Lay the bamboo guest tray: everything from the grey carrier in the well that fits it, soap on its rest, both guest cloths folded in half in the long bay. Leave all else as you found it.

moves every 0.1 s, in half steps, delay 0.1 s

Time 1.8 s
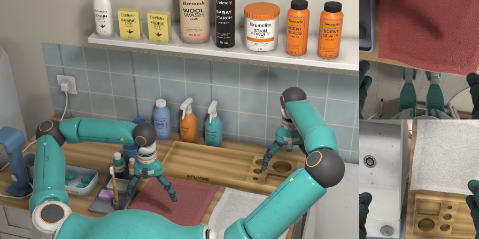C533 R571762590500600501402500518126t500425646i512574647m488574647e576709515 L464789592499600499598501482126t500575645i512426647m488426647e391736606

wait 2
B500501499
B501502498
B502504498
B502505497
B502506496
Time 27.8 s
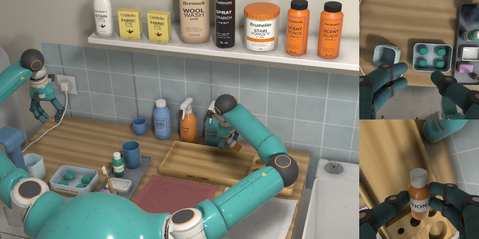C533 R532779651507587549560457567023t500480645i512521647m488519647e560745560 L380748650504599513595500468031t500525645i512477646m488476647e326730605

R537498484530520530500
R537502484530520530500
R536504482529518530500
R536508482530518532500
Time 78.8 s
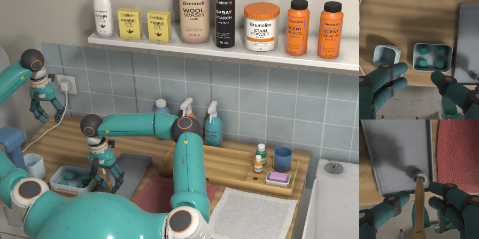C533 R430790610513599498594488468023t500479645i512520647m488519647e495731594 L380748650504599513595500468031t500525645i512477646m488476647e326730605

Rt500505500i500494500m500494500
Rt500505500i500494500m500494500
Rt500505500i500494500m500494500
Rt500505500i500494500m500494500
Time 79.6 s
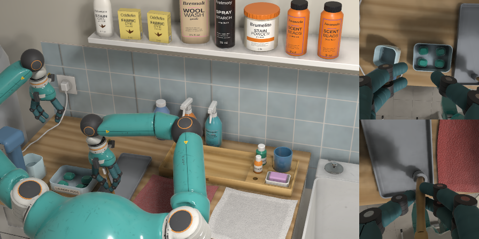C533 R430790610513599498594488468004t500487646i512508647m488508647e495731594 L380748650504599513595500468031t500525645i512477646m488476647e326730605

R500498500t500508496i500497498m500496497
R500480500t500507497m500495498
R503458501i500496499
R511436504
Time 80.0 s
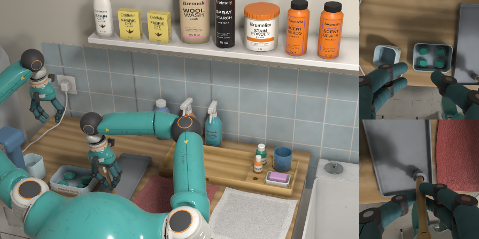C533 R430787610512599498594488468003t500489645i512508646m488509647e495730593 L380748650504599513595500468031t500525645i512477646m488476647e326730605

R528428506m500494498
R562446512501500502500
R594472518
R609488521499500503500e597498480
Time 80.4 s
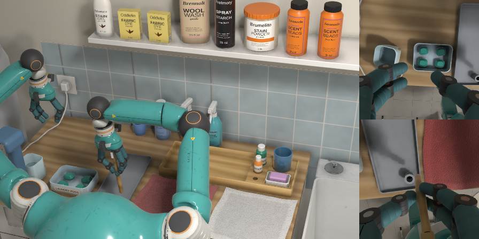C533 R439775611512599499594489468002t500489645i512508647m488508647e501724591 L380748650504599513595500468031t500525645i512477646m488476647e326730605

R612492522499500503500
R611494521
R608494520501500502500
R609496521
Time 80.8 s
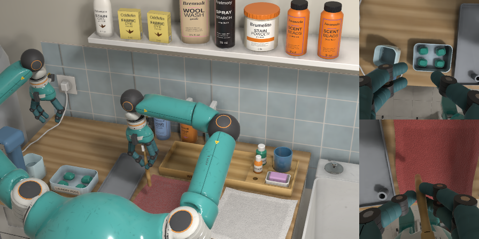C533 R463773616510600499594490468002t500489645i512508647m488508647e522725585 L380748650504599513595500468031t500525645i512477646m488476647e326730605

R611496521499500503500
R611498521
R611498521
R609498521501500502500
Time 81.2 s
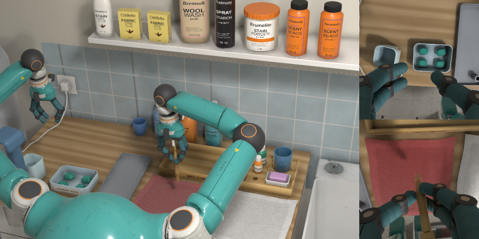C533 R487772620508600499594492468002t500489645i512508647m488508647e539728577 L380748650504599513595500468031t500525645i512477646m488476647e326730605

R609500521e550506457
R611500521501500502500
R611500521
R611504521499500503500
